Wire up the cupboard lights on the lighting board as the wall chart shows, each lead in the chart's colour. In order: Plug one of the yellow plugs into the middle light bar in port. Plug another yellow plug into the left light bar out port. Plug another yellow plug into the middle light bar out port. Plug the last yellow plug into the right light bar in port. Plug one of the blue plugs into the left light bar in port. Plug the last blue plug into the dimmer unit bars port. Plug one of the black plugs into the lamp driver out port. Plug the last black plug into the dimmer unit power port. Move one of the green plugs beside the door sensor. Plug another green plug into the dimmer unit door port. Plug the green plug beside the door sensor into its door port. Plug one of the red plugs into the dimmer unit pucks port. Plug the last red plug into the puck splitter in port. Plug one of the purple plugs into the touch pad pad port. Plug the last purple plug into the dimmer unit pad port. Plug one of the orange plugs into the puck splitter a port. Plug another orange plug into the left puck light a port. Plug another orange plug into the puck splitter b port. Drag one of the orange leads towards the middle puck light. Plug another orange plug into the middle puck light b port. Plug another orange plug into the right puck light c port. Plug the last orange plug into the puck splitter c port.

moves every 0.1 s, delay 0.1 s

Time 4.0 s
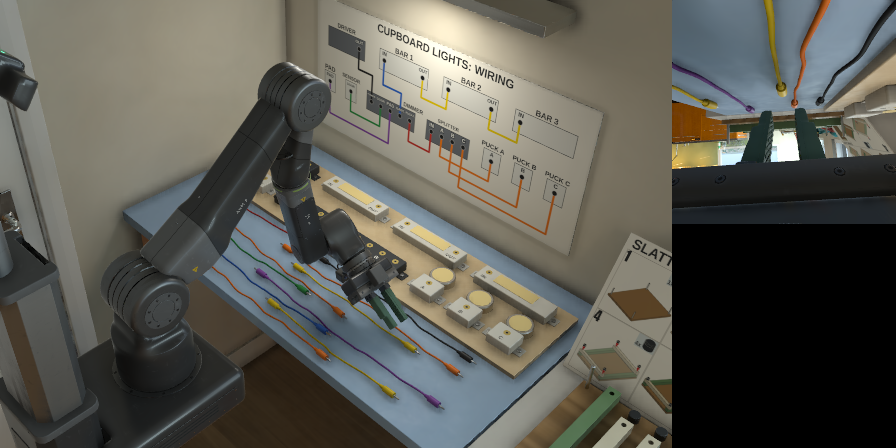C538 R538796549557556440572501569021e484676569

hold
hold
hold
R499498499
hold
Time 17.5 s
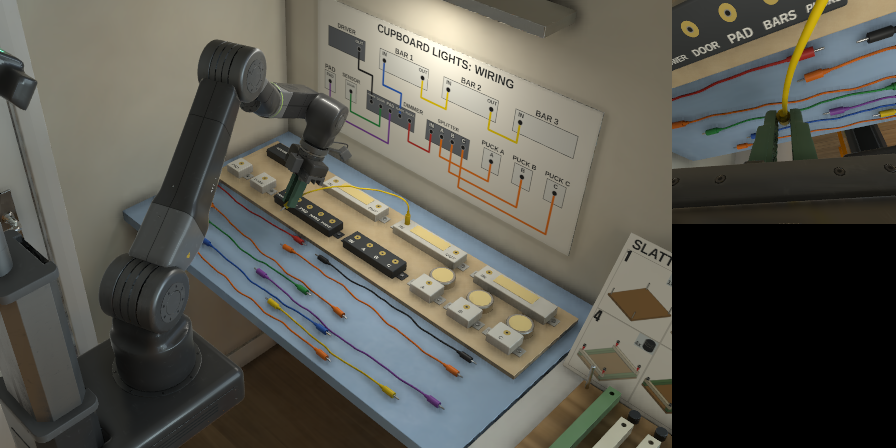C538 R476782637464591479548499412012e454673588

R538489521513512472500
R545494511512511470500
R546497505510510469500
R545499504509509468500
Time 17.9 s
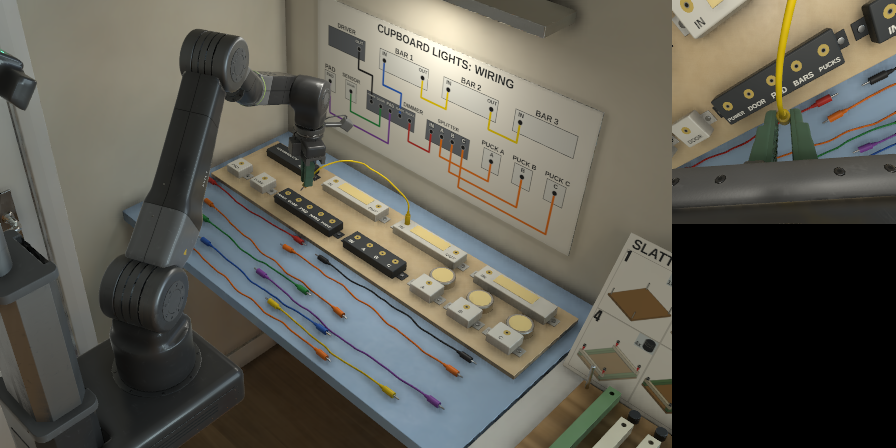C538 R489777648500600500530500405012e448666584

R547500504508509467500
R551502505507508468500
R554507507505505477500
R556511507503502486500
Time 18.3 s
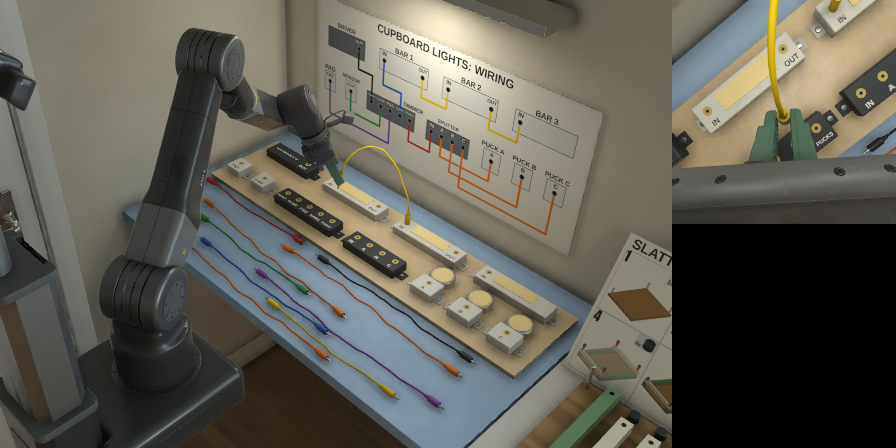C538 R510777651545589507517500401012e447667585

R548517504501501493500
R534523501
R519524500
R508521499
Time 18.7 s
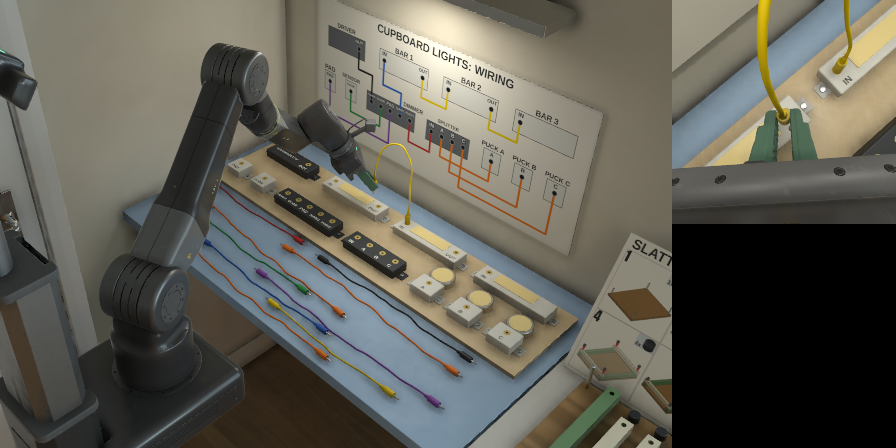C538 R529784654556583508514500401012e457677591

R502512498
hold
hold
hold
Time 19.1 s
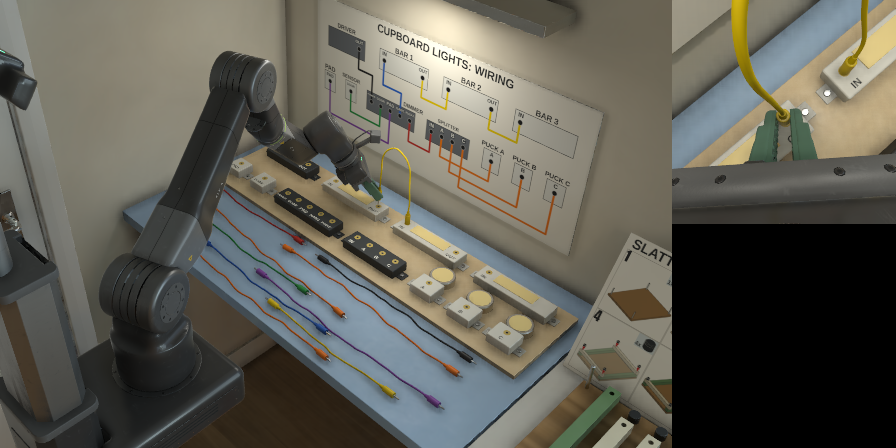C538 R531790654556582508515500401012e459681593

R500501499501500499500
R500502499501500497500
R500503499
R499503499
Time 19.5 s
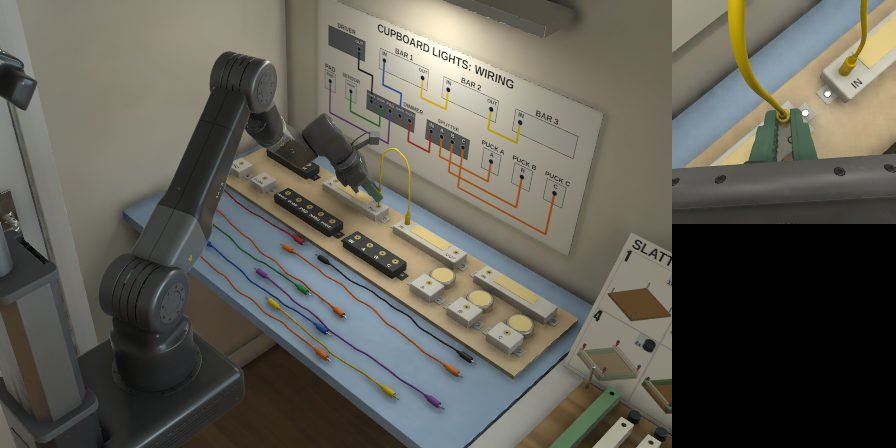C538 R531791654558581509514500401012e460682593

R500504499
R500504499
R500505499
R499506499
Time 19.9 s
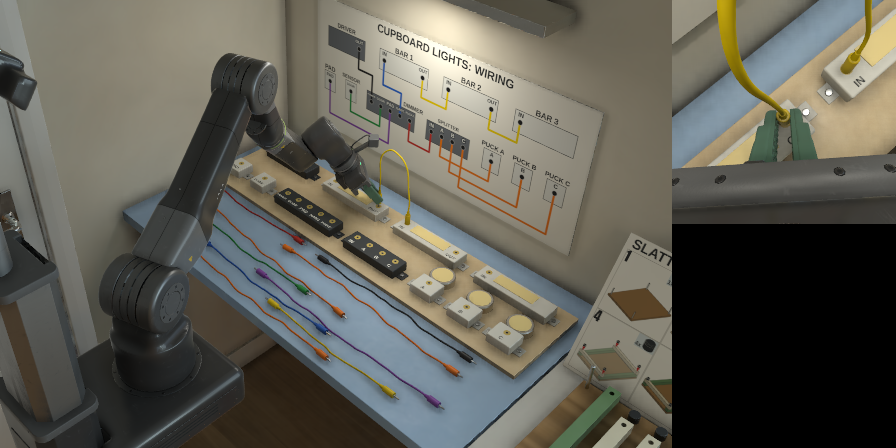C538 R531793654558581509514500401012e460683594

R499508499
R500509499
R500509499
R500511499
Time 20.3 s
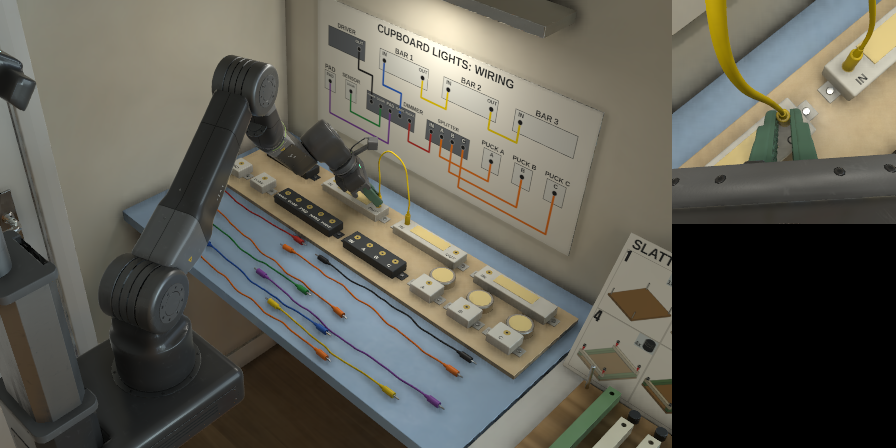C538 R531795654559580509514500401012e460684594

R500511499
hold
hold
R500503499
R500500499500500501512
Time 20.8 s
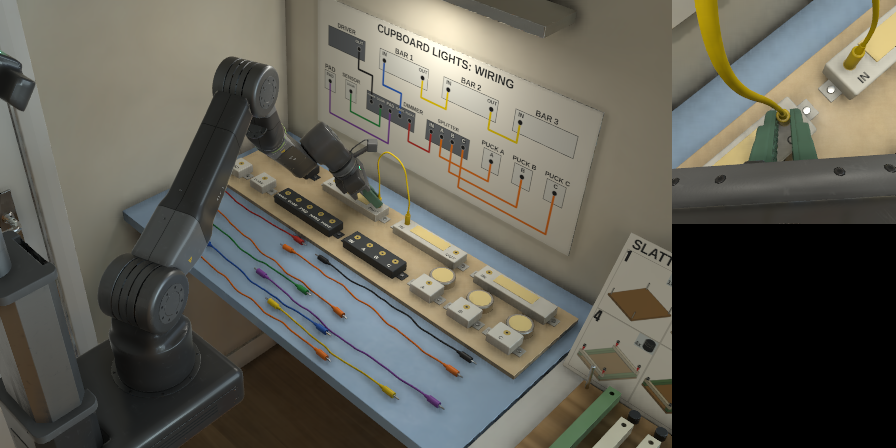C538 R531796654559580509514500401012e461685595

R499499499
hold
hold
hold
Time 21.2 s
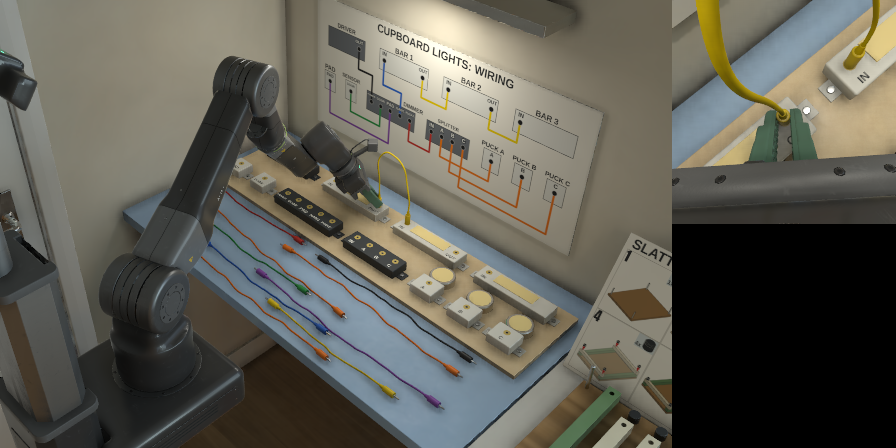C538 R531796654559580509514500401020e461685595

hold
R499497498
R490487497
R478476496
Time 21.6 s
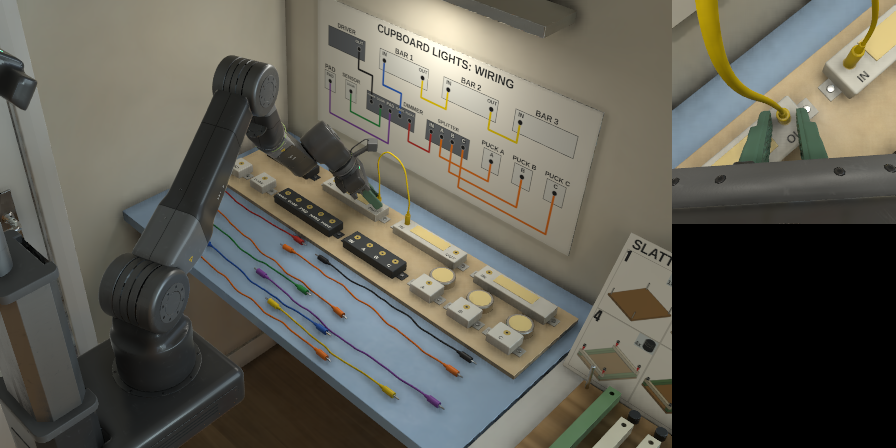C538 R530795653559581509514500401024e460684595

R460475493
R446481491
R439486490
R438488490499500501500
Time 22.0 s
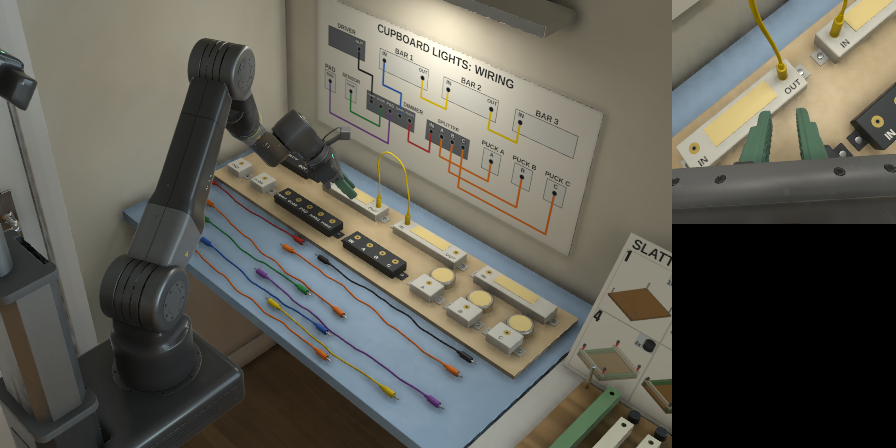C538 R508785650559580509515501401024e446671590

R437490489499502504500
R436492486499505507500
R437494479499510515500
R442496471499514524500
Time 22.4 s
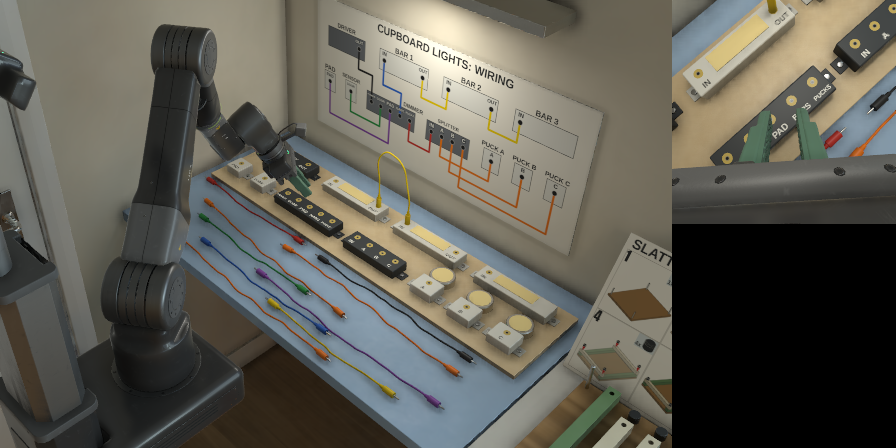C538 R484782646553585506510500400024e435665587

R462501460500517529500
R483506451501518530497
R497508448503519531500
R502507449506519531500
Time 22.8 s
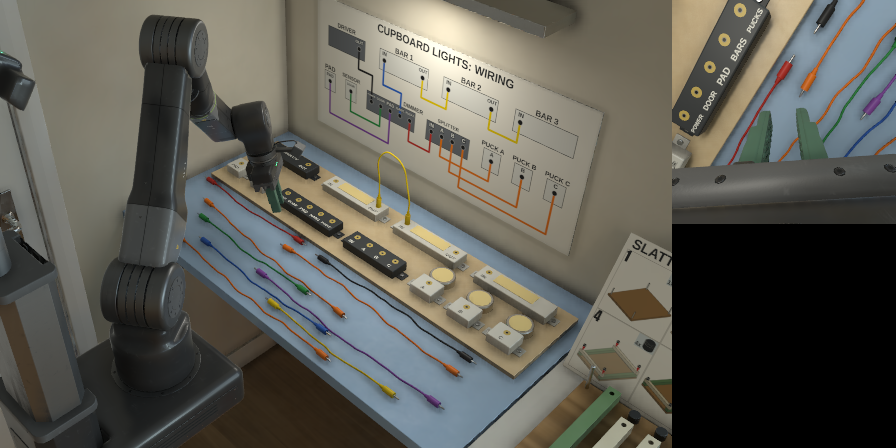C538 R471783628515599498485501401024e433656577

R505506451508519530500
R505506451510518529500
R505506451512518528500
R506507450513518527500
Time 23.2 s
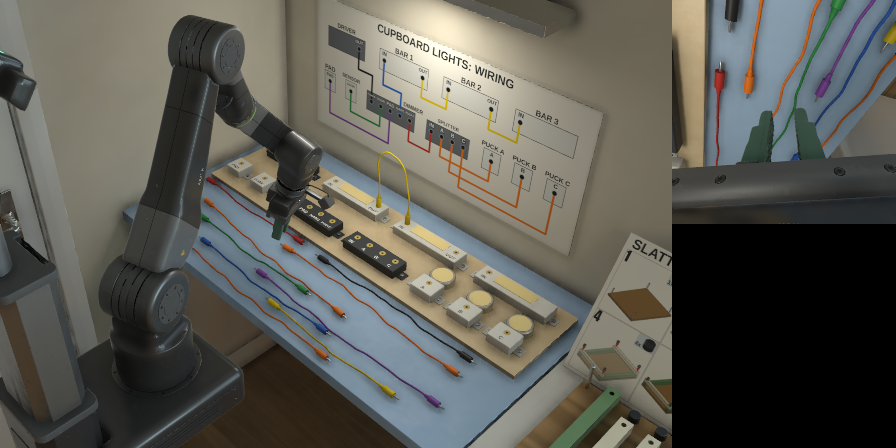C538 R473786607473596513458500409021e448652566

R507508448515518526500
R507508446517518524500
R507510446517517521500
R506512448516515518500
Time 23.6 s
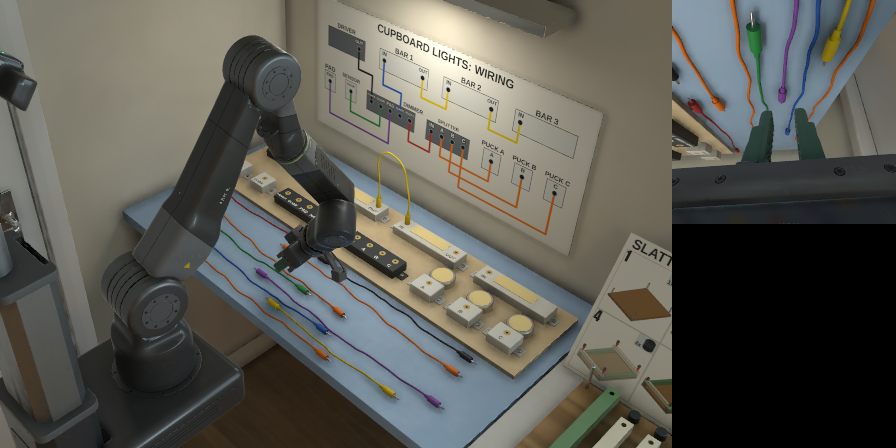C538 R476790584449574543436500424021e472656553

R505513456512511513500
R503511467508507508500
R500506482504503504500
R499502494501501501500
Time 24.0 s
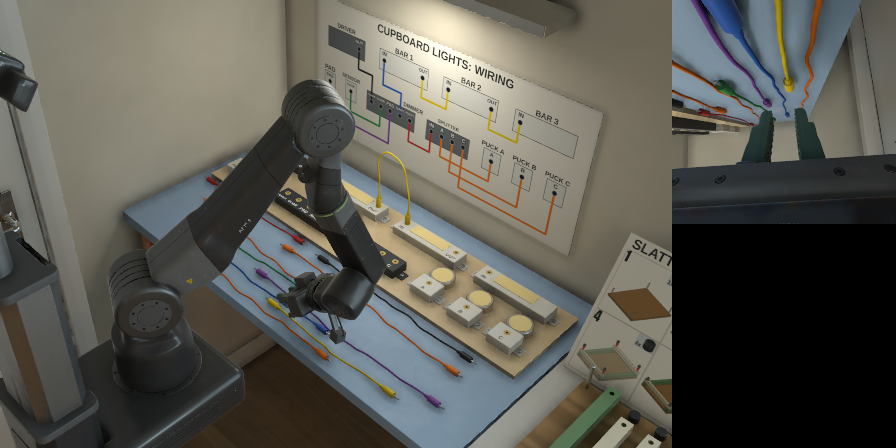C538 R478795567445556562425500434021e495668537

hold
hold
hold
hold
hold
